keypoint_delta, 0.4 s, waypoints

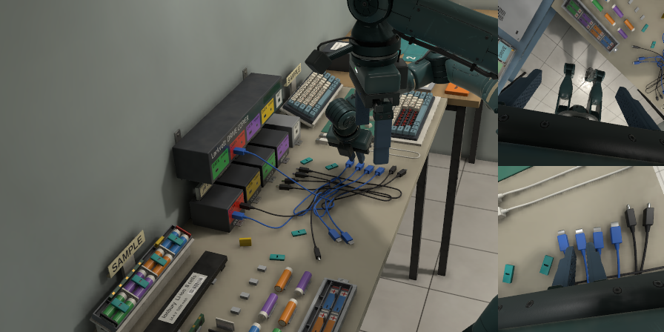R 230 868 1429, 26 87 42, 85 0 -53, 17. L 150 450 801, 0 100 0, -6 0 100, 110. Base. Camera 915, -4 52 85, 100 7 0

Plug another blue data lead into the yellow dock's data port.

R493526492494501505508501495 L500500500 B500500500
